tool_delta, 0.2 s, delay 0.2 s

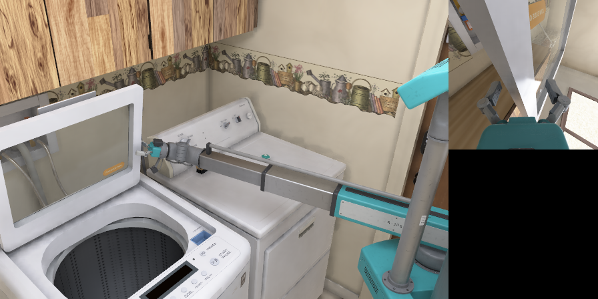R -340 773 1415, -90 -28 -33, 33 4 -94, 70. Camera 1935, 1 48 88, 100 -1 0

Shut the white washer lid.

R498533488496501481500
